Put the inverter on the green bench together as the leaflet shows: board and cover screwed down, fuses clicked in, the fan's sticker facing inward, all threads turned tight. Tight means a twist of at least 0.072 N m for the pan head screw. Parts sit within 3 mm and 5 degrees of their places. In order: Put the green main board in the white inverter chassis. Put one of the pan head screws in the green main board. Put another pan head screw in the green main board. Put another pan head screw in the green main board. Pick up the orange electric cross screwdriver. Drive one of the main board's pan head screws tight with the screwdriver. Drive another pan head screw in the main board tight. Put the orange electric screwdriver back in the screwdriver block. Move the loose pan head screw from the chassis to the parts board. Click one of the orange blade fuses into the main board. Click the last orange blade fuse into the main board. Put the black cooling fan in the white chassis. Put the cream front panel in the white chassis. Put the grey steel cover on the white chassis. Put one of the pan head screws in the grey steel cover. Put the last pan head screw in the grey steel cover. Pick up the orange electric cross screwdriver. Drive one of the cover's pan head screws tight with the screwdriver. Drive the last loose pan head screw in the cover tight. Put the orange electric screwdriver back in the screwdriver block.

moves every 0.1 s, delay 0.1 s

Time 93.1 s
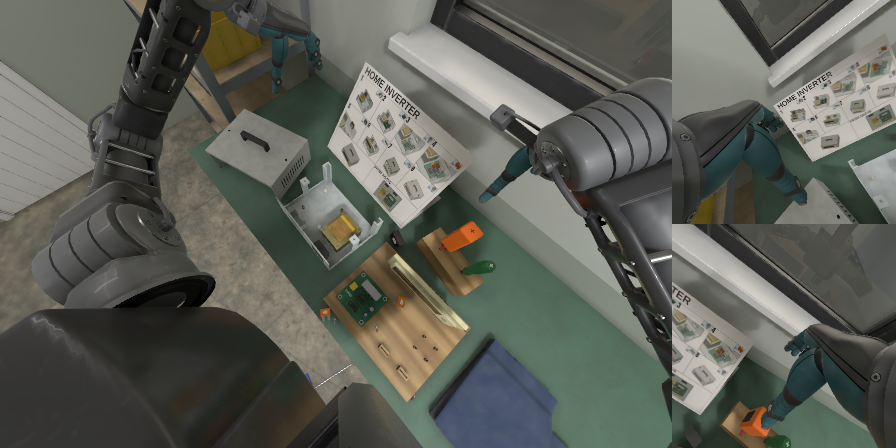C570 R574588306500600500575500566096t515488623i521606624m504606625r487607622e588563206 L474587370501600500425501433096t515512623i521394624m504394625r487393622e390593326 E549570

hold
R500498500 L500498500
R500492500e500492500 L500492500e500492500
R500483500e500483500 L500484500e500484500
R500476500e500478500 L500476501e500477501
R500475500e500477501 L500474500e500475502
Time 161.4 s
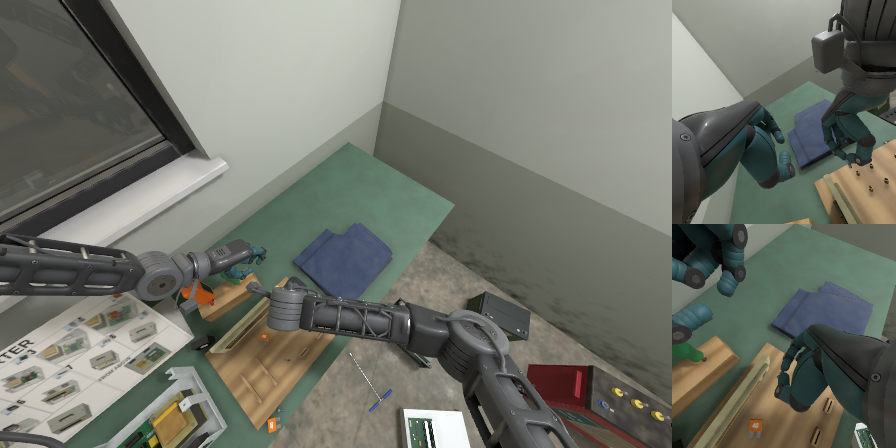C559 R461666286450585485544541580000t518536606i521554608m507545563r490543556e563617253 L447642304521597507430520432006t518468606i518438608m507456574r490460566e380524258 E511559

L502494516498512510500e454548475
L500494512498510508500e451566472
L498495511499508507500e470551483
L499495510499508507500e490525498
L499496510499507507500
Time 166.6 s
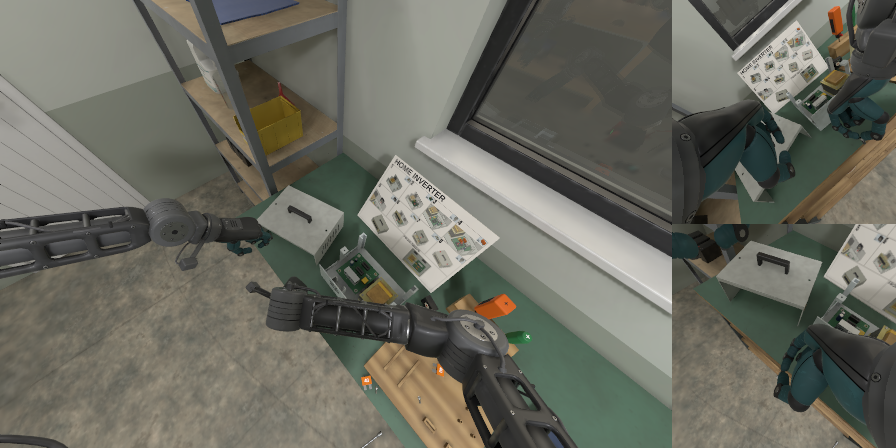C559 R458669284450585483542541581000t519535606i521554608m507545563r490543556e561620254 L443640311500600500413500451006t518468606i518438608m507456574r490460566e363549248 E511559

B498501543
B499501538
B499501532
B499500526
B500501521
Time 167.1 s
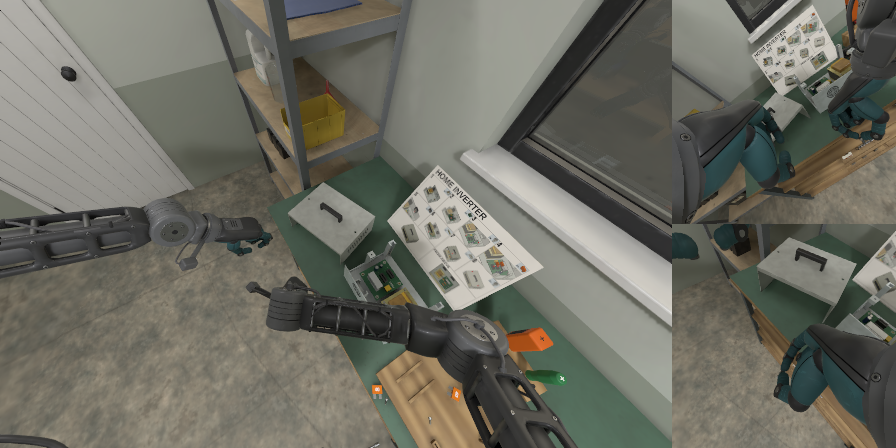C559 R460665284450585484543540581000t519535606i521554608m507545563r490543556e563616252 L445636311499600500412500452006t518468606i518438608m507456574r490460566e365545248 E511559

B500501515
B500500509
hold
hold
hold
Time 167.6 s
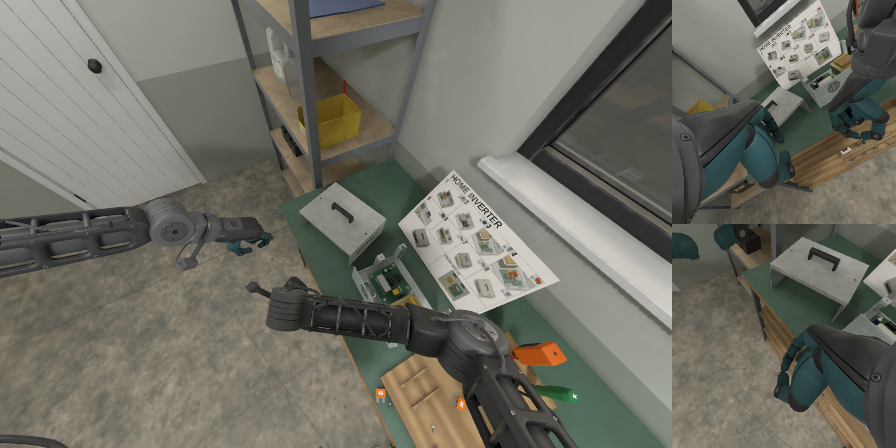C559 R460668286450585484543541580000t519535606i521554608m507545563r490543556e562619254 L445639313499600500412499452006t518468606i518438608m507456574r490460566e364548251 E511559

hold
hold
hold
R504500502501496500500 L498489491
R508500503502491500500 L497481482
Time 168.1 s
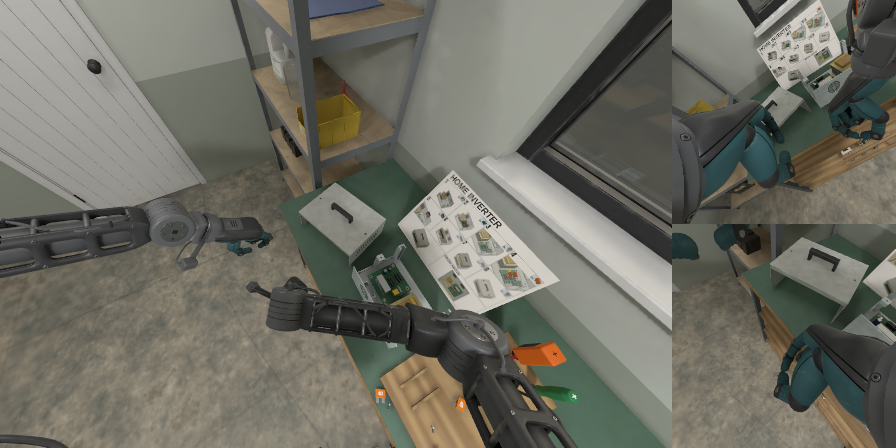C559 R460668286450585484543540581000t519535606i521554608m507545563r490543556e562619254 L445639313499600500412499452006t518468606i518438608m507456574r490460566e364548251 E511559

R513500505503487500500 L498485485
R517500507504484500500
R518499508505483500500
R518499507505483499500
R517499506505482499500e523487502
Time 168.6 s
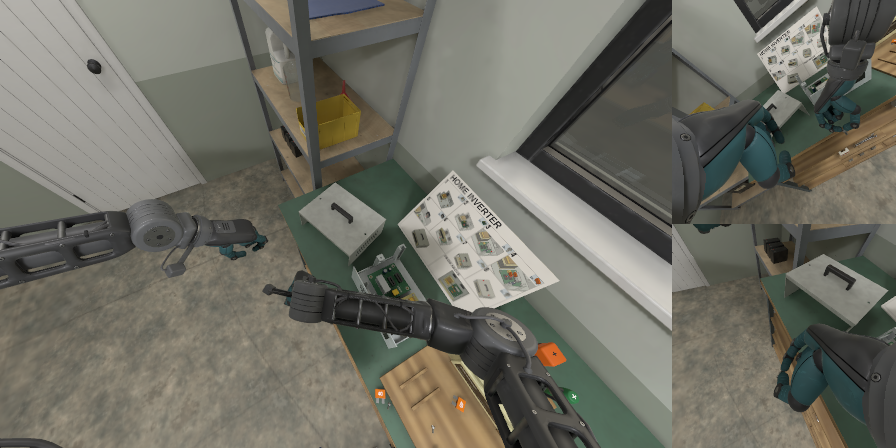C559 R468668289456587477520534592000t519535606i521554608m507545563r490543556e572616254 L444634308499600500412500452006t518468606i518438608m507456574r490460566e360551243 E511559

R517499507504482500500e522486502
R517499508504483500500e521488500
R517500507504483500500e520489499
R517500506504482500500e519488499 L500500500
R518499507504482500500e518488499
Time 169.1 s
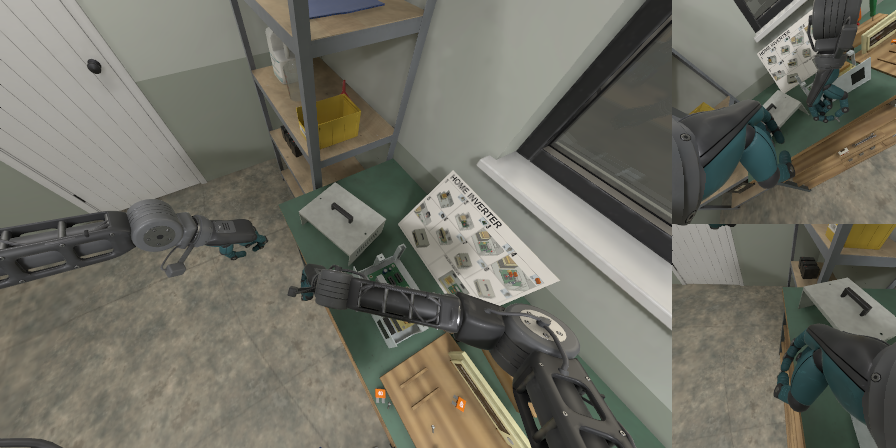C559 R477668292465589472489526596000t519535606i521554608m507545563r490543556e583610255 L444634308499600500412499452006t518468606i518438608m507456574r490460566e360551243 E511559

R518499507505483500500e517487499
R517500506505483500500
R517499506504482500500
R517499507504482499500
R517499507504483499500
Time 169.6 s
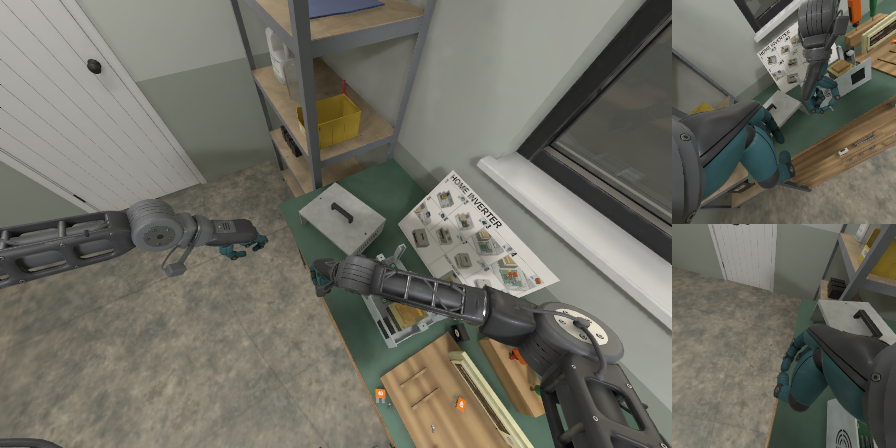C559 R487667296475592469458518589000t519535606i521554608m507545563r490543556e592603254 L444634308499600500412499452006t518468606i518438608m507456574r490460566e360550243 E511559

R517500506504483500500
R517500506504482500500
R517500507505482500500
R517499507505482500500
R517499506505483500500
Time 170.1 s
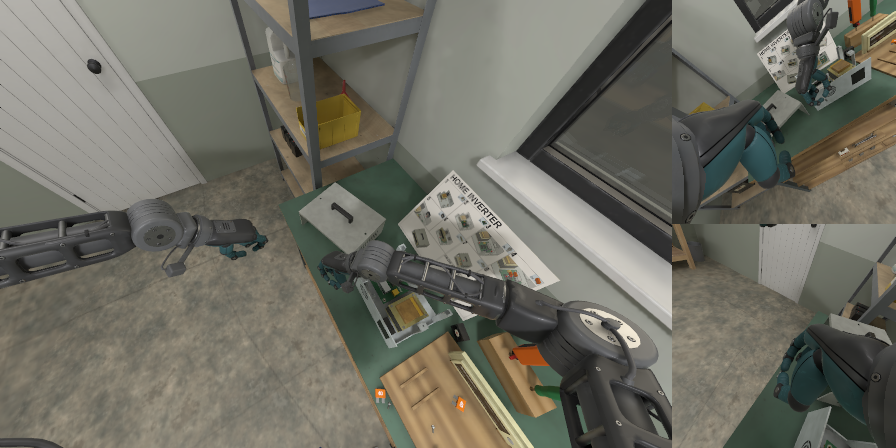C559 R496667299485595471432512572000t519535606i521554608m507545563r490543556e597598254 L444634308499600500412499452006t518468606i518438608m507456574r490460566e360550243 E511559

R517499506504483500500
R517499506504482499500e504495499
R518500506505482499500e503495500
R518500506505482500500
R518500505504482500500
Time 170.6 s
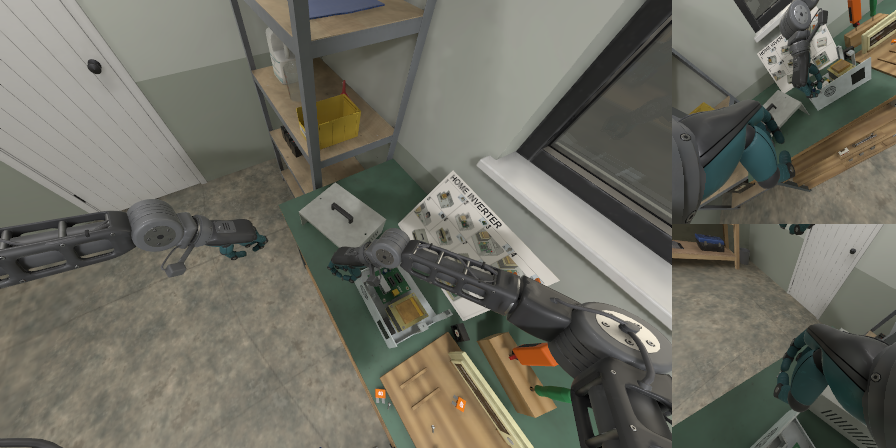C559 R506667303495597476412507548000t519535606i521554608m507545563r490543556e600596253 L444634308499600500412499452006t518468606i518438608m507456574r490460566e360550243 E511559

R517500505504482499500
R516500506505482499500
R516501506505482500500
R516502506504483500500
R515504506504483499500
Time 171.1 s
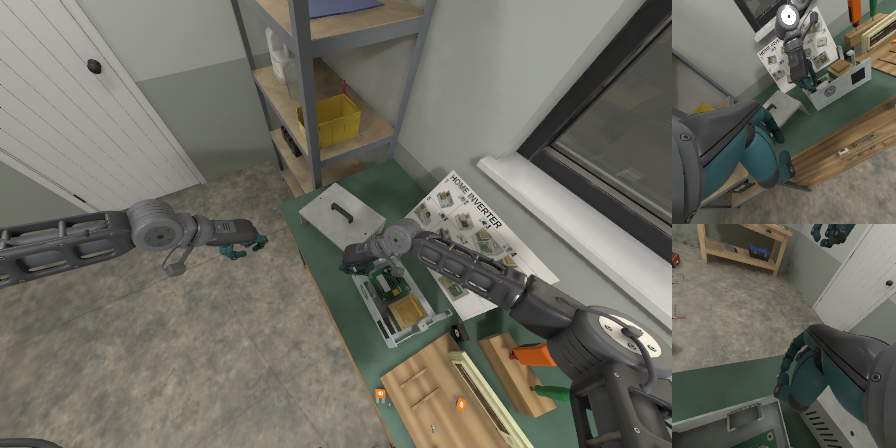C559 R515667306502599484402505517000t519535606i521554608m507545563r490543556e601597252 L444634308499600500412499452006t518468606i518438608m507456574r490460566e360550243 E511559

R514506506505482499500
R514509505505482500500
R513511505504482500500
R512512506504483499500e492501505
R511513506505483499500e491501506
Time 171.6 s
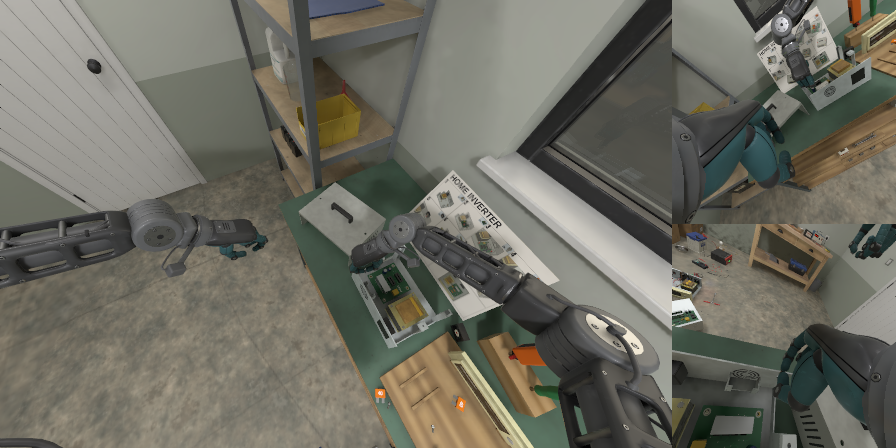C559 R523671309506600493401505485000t519535606i521554608m507545563r490543556e598599253 L444634308499600500412499452006t518468606i518438608m507456574r490460566e360550244 E511559

R512513505505483499500
R510511503503485499500
R507508503503489500500
R504504503502494500500
hold
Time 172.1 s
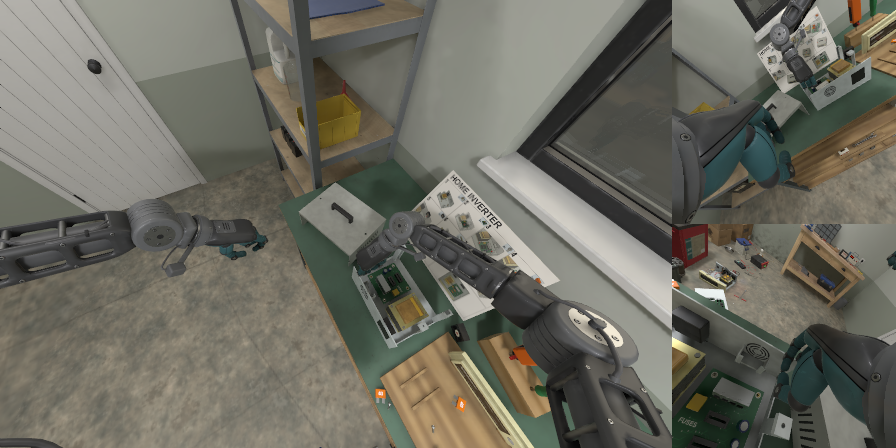C559 R528677312507600502408508461000t519535606i521554608m507545563r490543556e594601255 L444634308499600500412499452006t518468606i518438608m507456574r490460566e360550243 E511559

hold
hold
hold
R504505503500501500500
R508511505500502500500
R507517504
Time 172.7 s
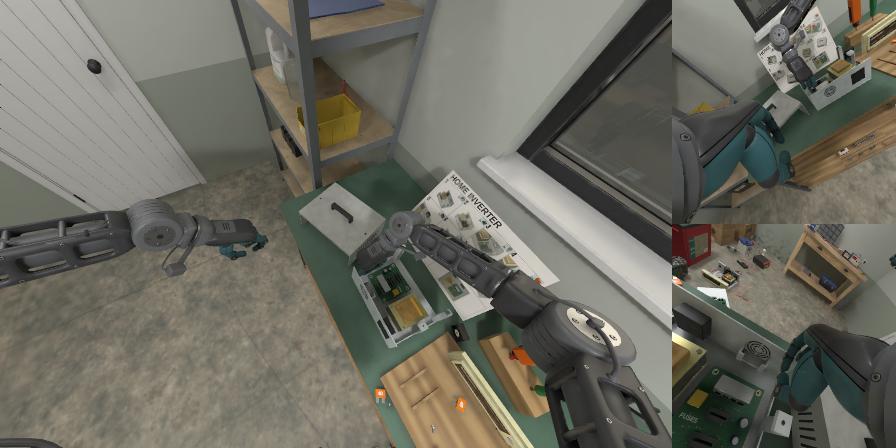C559 R529678313508600502408508461000t519535606i521554608m507545563r490543556e593601255 L444634308499600500412499452006t518468606i518438608m507456574r490460566e360550243 E511559

R503521502
R501524501
R500523501
R500515500
hold
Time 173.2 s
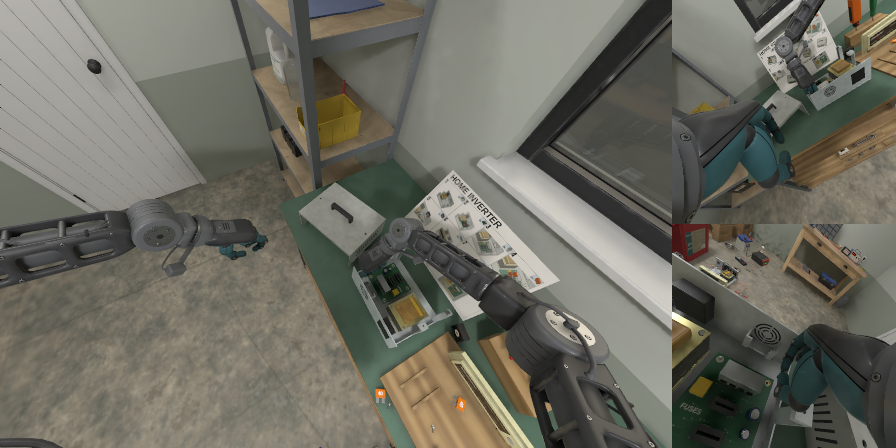C559 R530689314508600502408508462000t519535606i521554608m507545563r490543556e589606254 L444634308499600500412499452006t518468606i518438608m507456574r490460566e360550243 E511559

hold
hold
hold
R501506500
R501511500e495502501
R500514500e493503502
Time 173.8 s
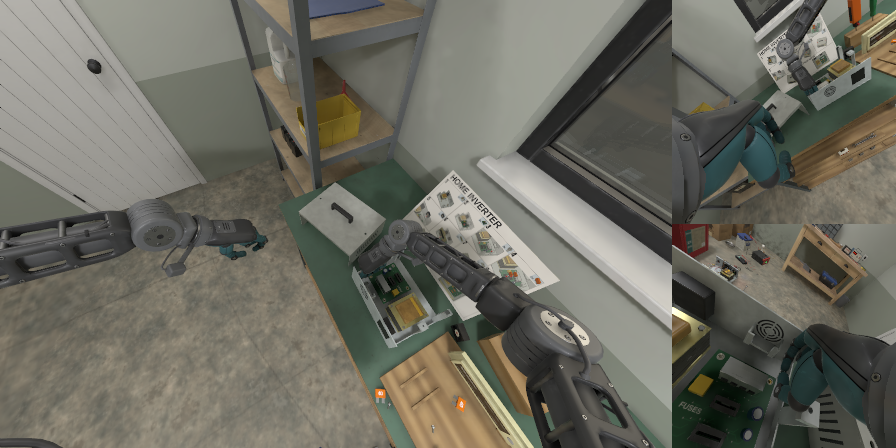C559 R531691314508600502408508462000t519535606i521554608m507545563r490543556e588607254 L444634308499600500412499452006t518468606i518438608m507456574r490460566e360550243 E511559

R499511501
R500507500
hold
hold
hold
hold
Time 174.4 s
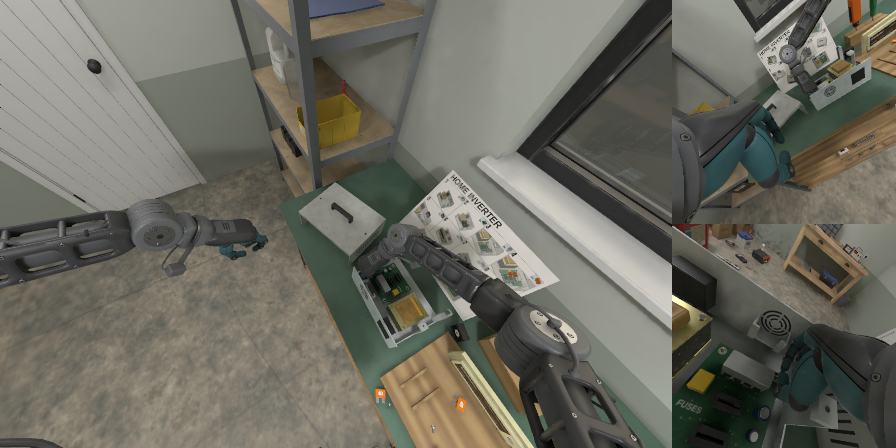C559 R531695314508600502408508462000t519535606i521554608m507545563r490543556e586609254 L444634308499600500412499452006t518468606i518438608m507456574r490460566e360550243 E511559

R500501500
R500502500
R500503500
R500503500
R500503500
R500503500
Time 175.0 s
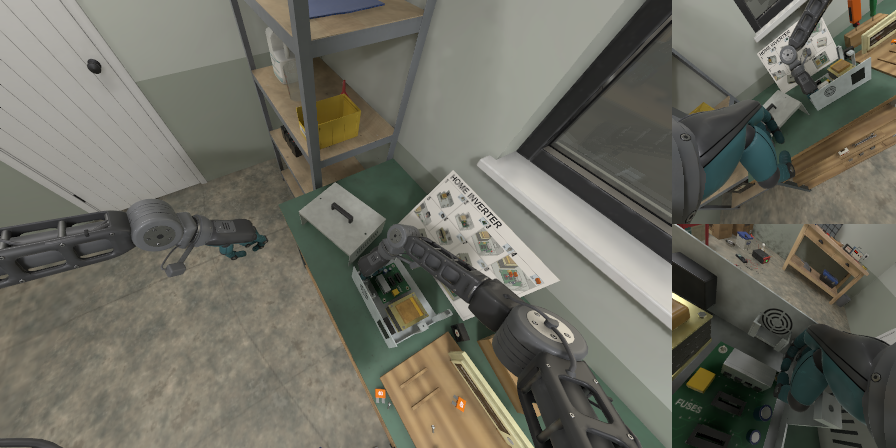C559 R531697314508600502408508462000t519535606i521554608m507545563r490543556e585609254 L444634308499600500412499452006t518468606i518438608m507456574r490460566e360550243 E511559

hold
R500501499
R500501500
R500502500
hold
hold
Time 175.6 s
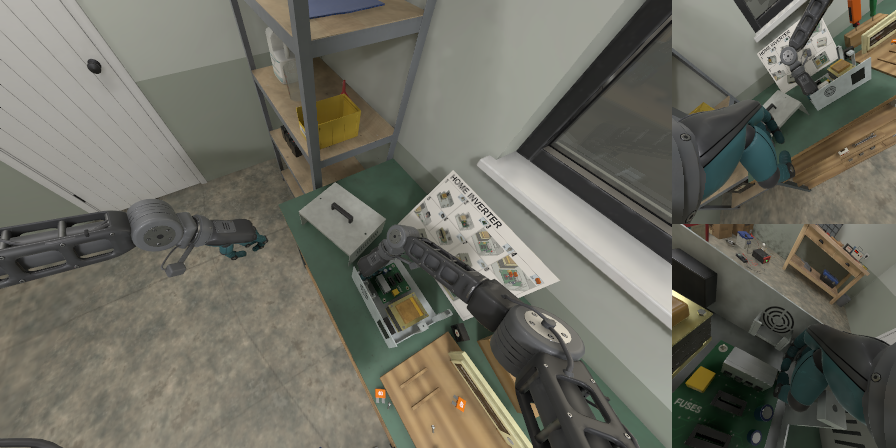C559 R531698314508600502408508462000t519535606i521554608m507545563r490543556e584610254 L444634308499600500412499452006t518468606i518438608m507456574r490460566e360550243 E511559

R500501500
hold
hold
R500501500
hold
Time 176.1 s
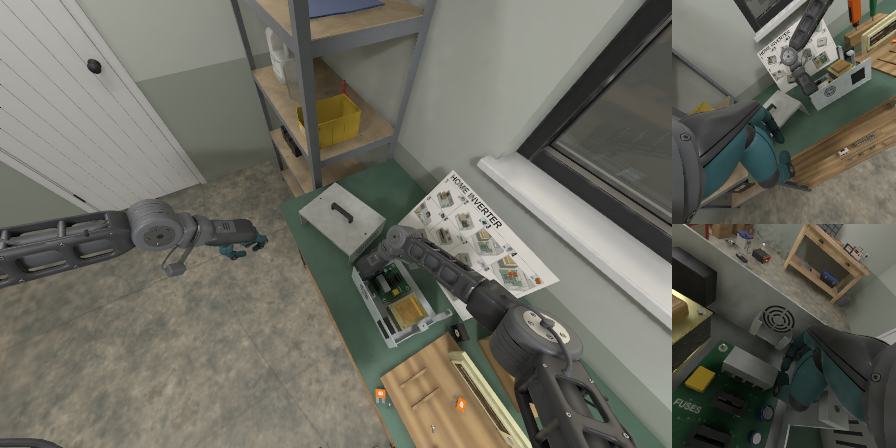C559 R531698314508600502408508462000t519535606i521554608m507545563r490543556e584610254 L444634308499600500412499452006t518468606i518438608m507456574r490460566e360550243 E511559

hold
R500501500
hold
R500501500
R500501500
R500502500
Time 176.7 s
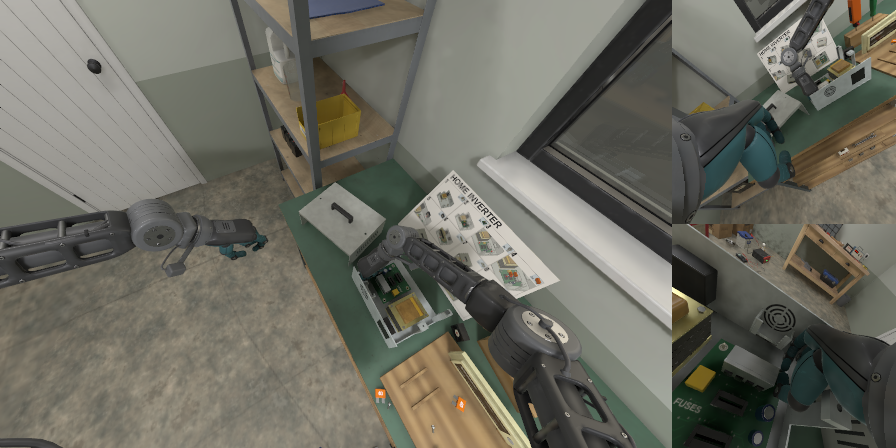C559 R531699314508600502408508462000t519535606i521554608m507545563r490543556e584610254 L444634308499600500412499452006t518468606i518438608m507456574r490460566e360550243 E511559

hold
R499501499
R500500500
hold
Rt502508496i499495497
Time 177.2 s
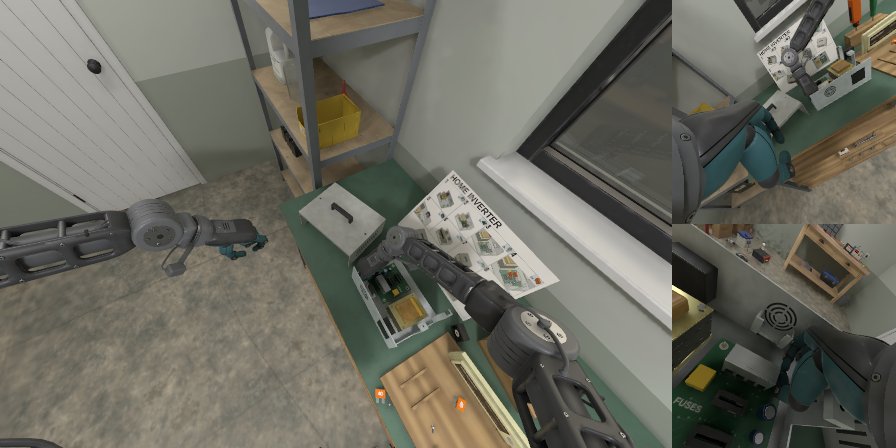C559 R531699314508600502408508462000t519535607i521553608m507545563r490543556e583610254 L444634308499600500412499452006t518468606i518438608m507456574r490460566e360550243 E511559

hold
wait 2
Rt501507497i501496498
R499500500t500503499i500498499
Rt500499500i500501500
Rt500497500i500503500
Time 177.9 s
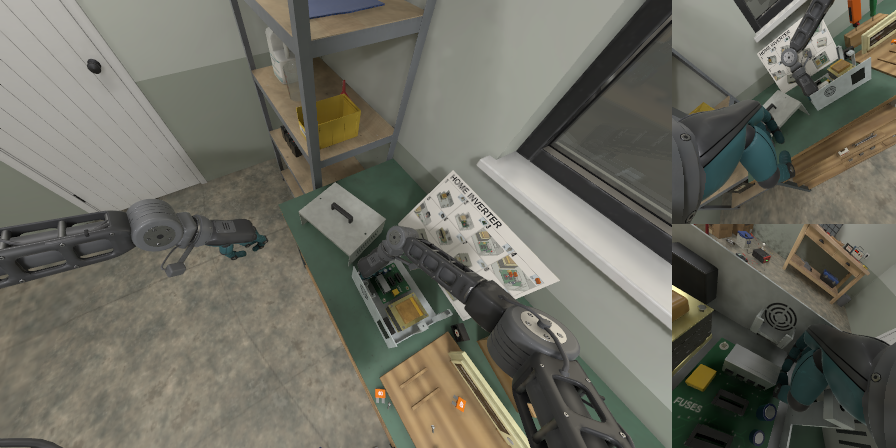C559 R531699314508600502408508462000t519535607i519553608m507545563r490543556e583610254 L444634308499600500412499452006t518468606i518438608m507456574r490460566e360550243 E511559

Rt500495500i499505500
Rt500496500i499505500m500500501
Rt499501500i499504500m500499505r500498504
Ri499504500m500499505r500498505
Rm500499504
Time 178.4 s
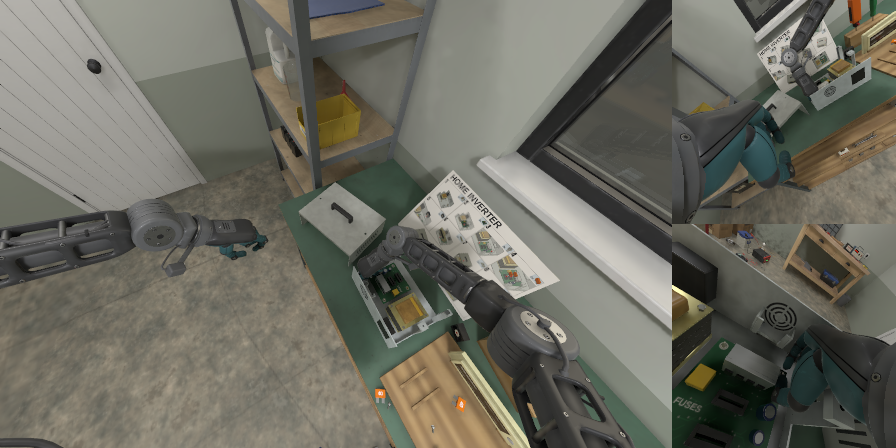C559 R531699314508600502408508462005t519532607i518559607m507544566r490542558e583611254 L444634308499600500412499452006t518468606i518438608m507456574r490460566e360550243 E511559

Rm500500502
Ri500503501
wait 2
R498497499
R498494498i499502500
R498489499
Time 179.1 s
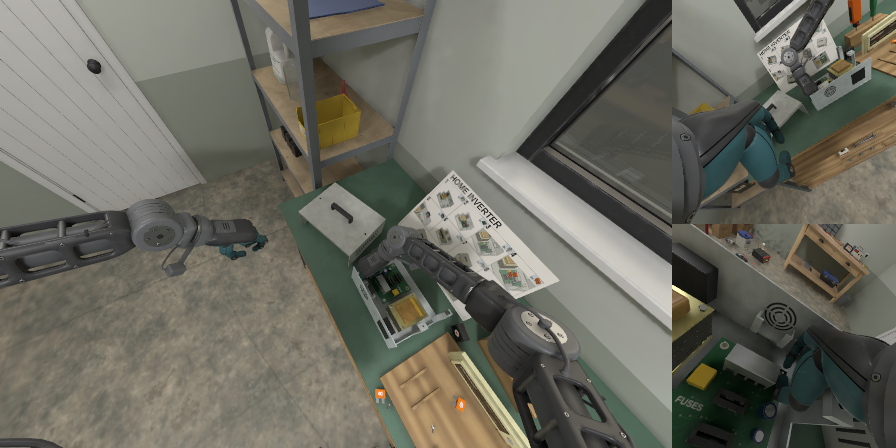C559 R531699314508600502408508462004t518533607i518560608m507544568r490541561e584610254 L444634308499600500412499452006t518468606i518438608m507456574r490460566e360550243 E511559

R498485499
R498482500
R498482499
R498488500
hold
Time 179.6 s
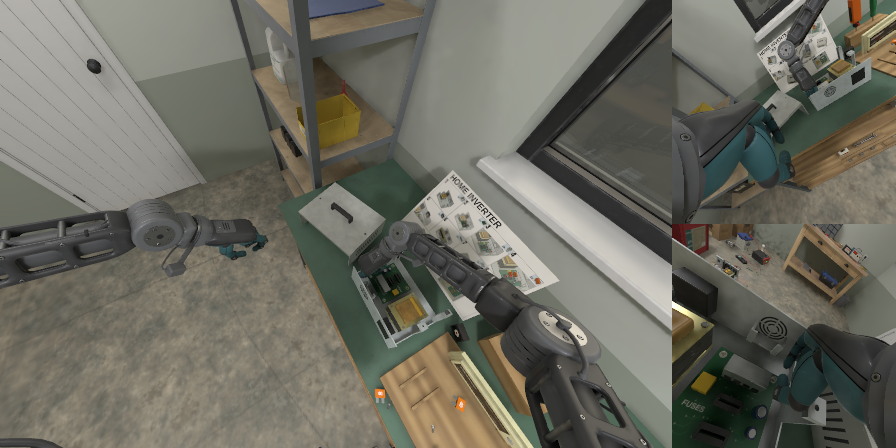C559 R531691314508600502408508462004t518533607i518560608m507544568r490541561e588607254 L444634308499600500412499452006t518468606i518438608m507456574r490460566e360550243 E511559

hold
Rt500499499
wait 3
L498501499
L495502497500502501500
Rt500500501 L492504494500503502500
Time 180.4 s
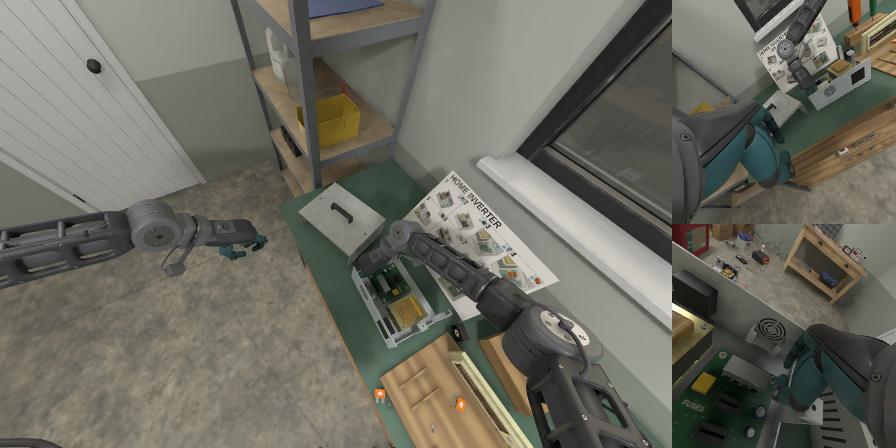C559 R531691314508600502408508462005t518532606i518561608m507544568r490541561e588607254 L443634308499600500412499452006t518468606i518438608m507456574r490460566e360551243 E511559

L490505492499505503500
L489507489499507503500
L490508487499508503500e493516489
L493509484498510502500e493520490
Rt500501500 L496511481498513501500e494523491
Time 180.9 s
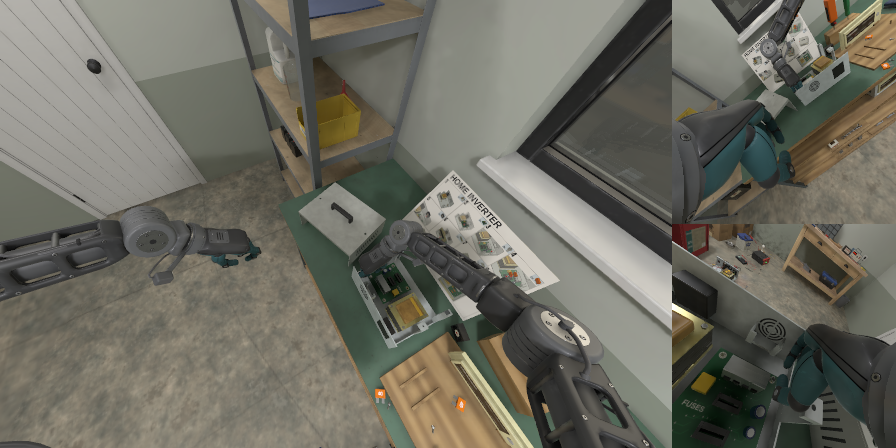C559 R531691314508600502408508462005t518532607i518561608m507544568r490541561e589607254 L439638302494600499407494463006t518468606i518438608m507456574r490460566e357556239 E511559

L499511479498516501500e496525494
L505511478498518500500e496527495
Ri500501501e501503500 L509510477498519499500e499528499
L512509476498521499500e500529502
L514506477499523498500e503526506
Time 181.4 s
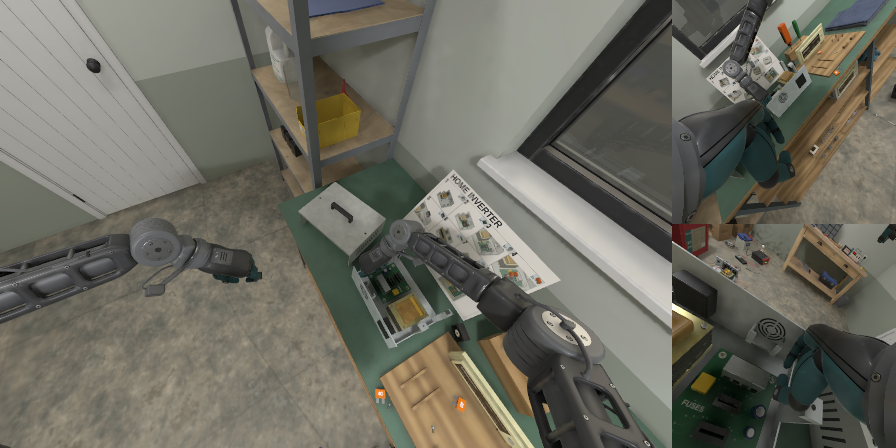C558 R532683317508600502407508463004t519533607i518561608m507544568r490541561e589600257 L441636295494600498400494494006t518468606i518438608m507456574r490460566e356562240 E511559

L516506478500523497500e504524507
R498500499i499501500 L517504480500522497500e506521511
Rt499499499 L515503481500521498500e507519512
L513501484500520498500e507514513
L511501486500517498500
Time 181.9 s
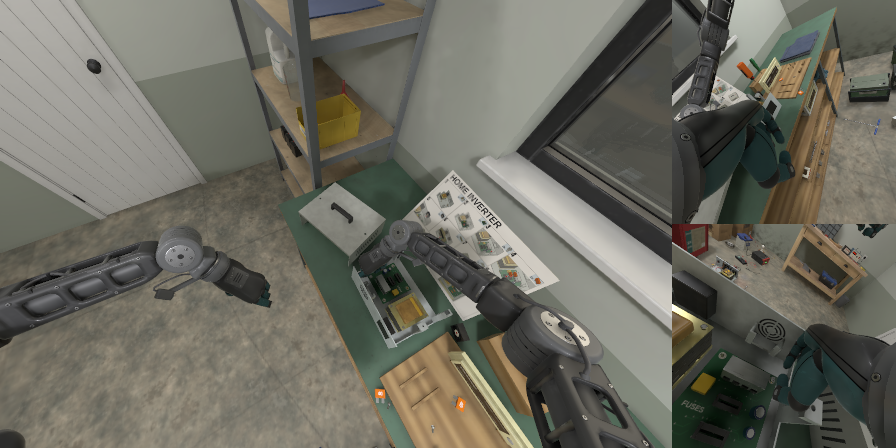C559 R531690314508600502408508462004t518533606i518560608m507544568r490541561e588607254 L449646280497600500406498534006t518468606i518438608m507456574r490460566e357581240 E511559

Ri500501499 L508500490500514498500
Rt500500501 L505501492500510499500
L503500496500505499500e502502504
L501500498500502500500e501498503
hold
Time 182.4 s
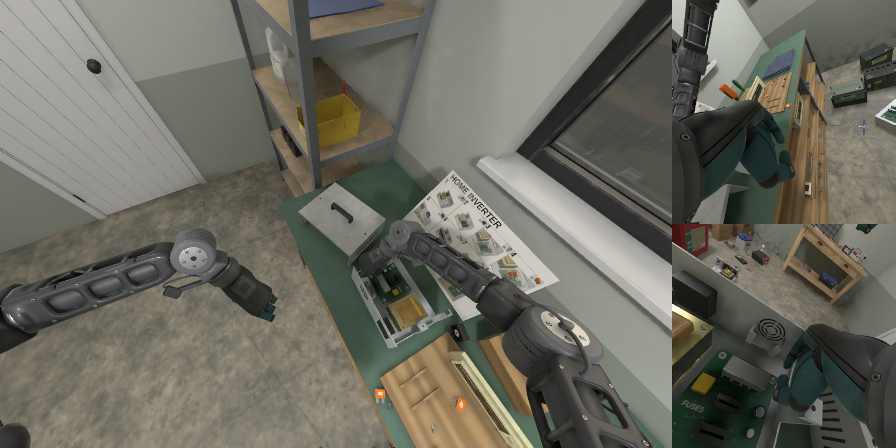C559 R531691314508600502408508462005t518532607i518560607m507544568r490541561e588607254 L453646276500600500414500551006t518468606i518438608m507456574r490460566e360586244 E511559

Ri499502501
hold
R498499500
R498489500t500501500
R498478500t501501500
R498472500e512485502
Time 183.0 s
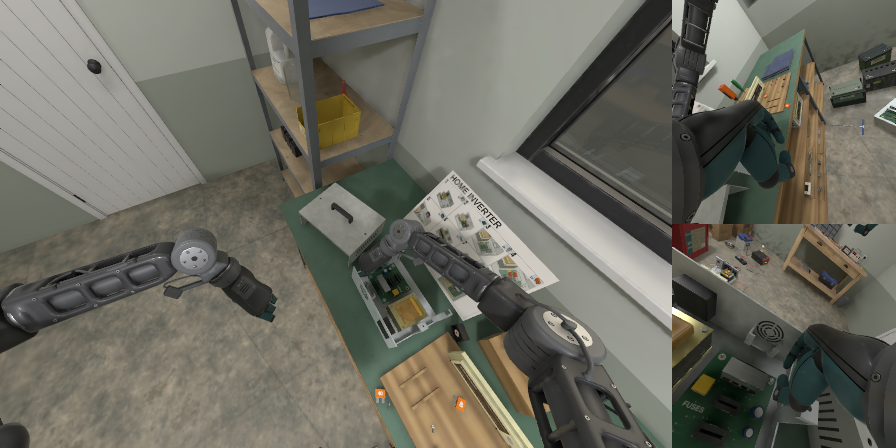C559 R531688314508600502408508462004t518533607i518560608m507544568r490541561e589607254 L453647276500600500414500551006t518468606i518438608m507456574r490460566e360585244 E511559

R498472499
R500482500t499500500m500500501r500500501
R501493500i500499500m500500503r500499503
Rm500500504r500499504
Rm500499503
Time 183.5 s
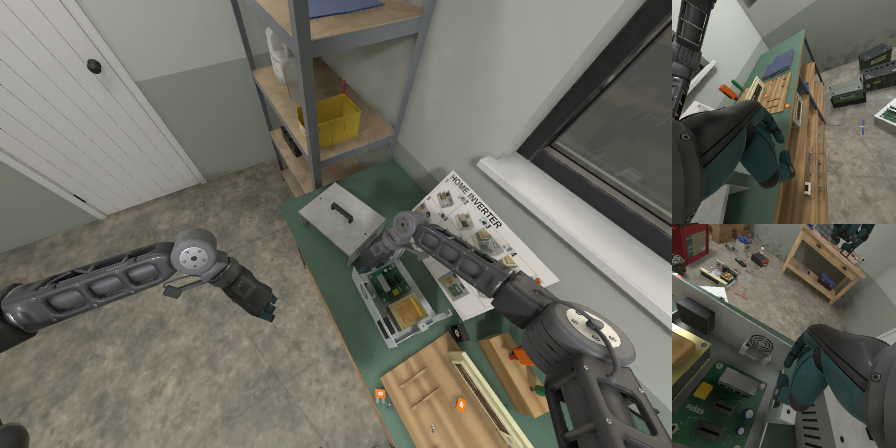C559 R531679314508600502408508462004t518533607i518561608m507543570r490541563e594601254 L453646276500600500414500551006t518468606i518438608m507456574r490460566e360585244 E511559

R500499499m500500502r500500502
R498493487m500500502
R495487474
R494483467
R494483467
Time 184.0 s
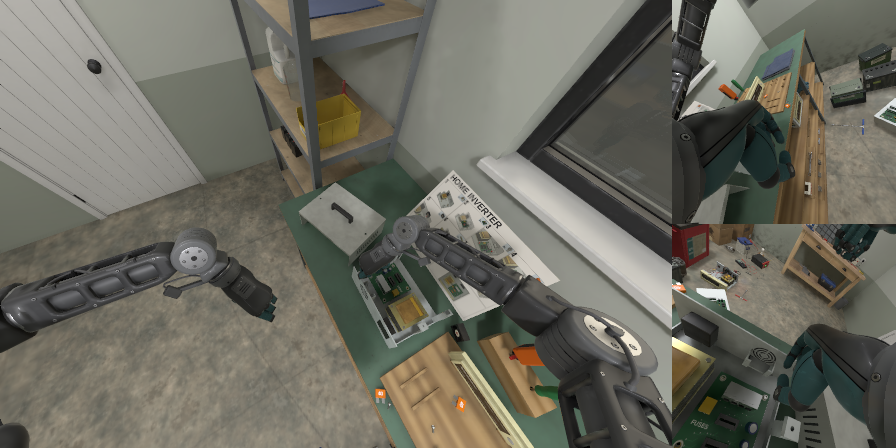C559 R529675307508600502408508462004t518533607i518561608m507543574r490540566e598600252 L453646276500600500414500551006t518468606i518438608m507456574r490460566e360585244 E511559

R496489478
Re505496498
hold
hold
hold
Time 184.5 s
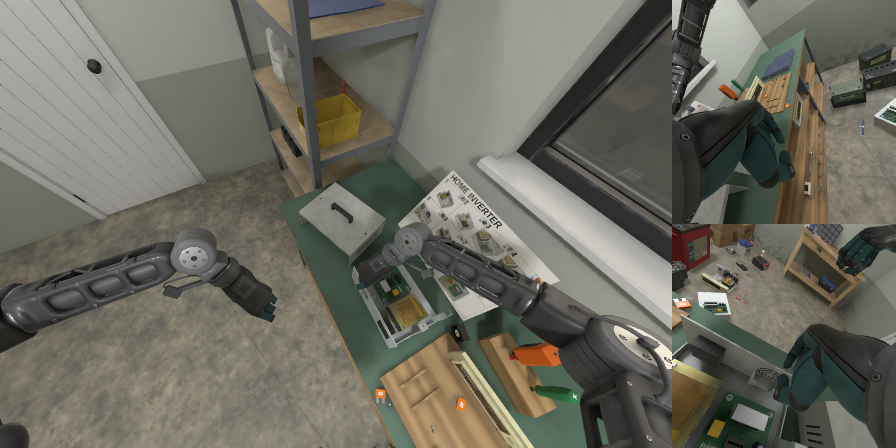C559 R528671299508600502408508462004t518533607i518561608m507543574r490540566e604598248 L453646276500600500414500551006t518468606i518438608m507456574r490460566e360585244 E511559

B500500497
B500499493
B500499487
B501499480
B501499474
B502498469
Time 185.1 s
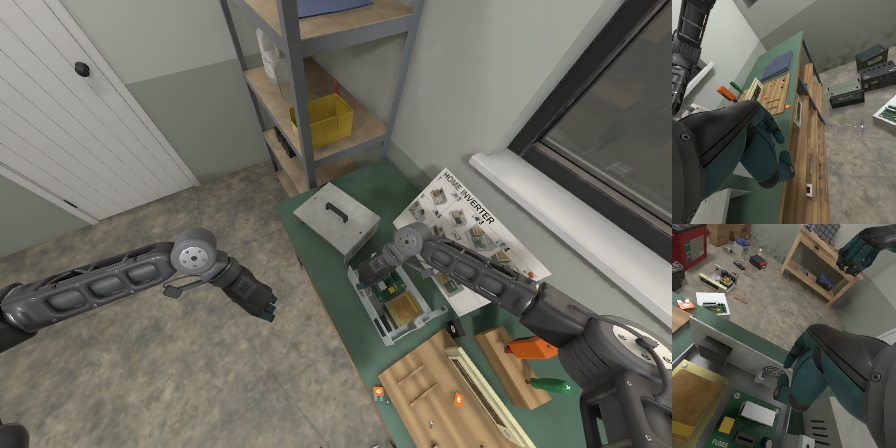C559 R529671299508600502407508463004t518533607i518561608m507543574r490540566e605598248 L454646276500600500415500552006t518468606i518438608m507456574r490460566e361585246 E511559

B502498464
B502498458
B502498453
B503497448
B504497443
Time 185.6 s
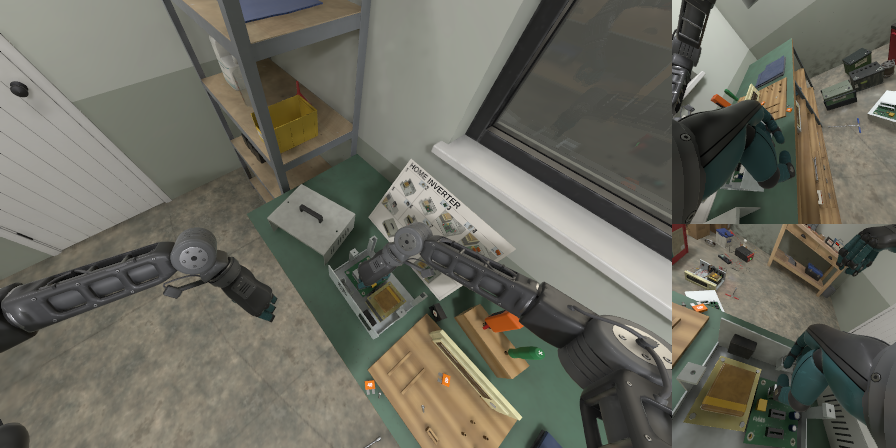C559 R531672300508600502407508465004t518533607i518561608m507543574r490540566e606599247 L455647279500600500416500554006t518468606i518438608m507456574r490460566e361587251 E511559

B504497438
B504496434
R500500499 B505496431
B507497428
B507497424
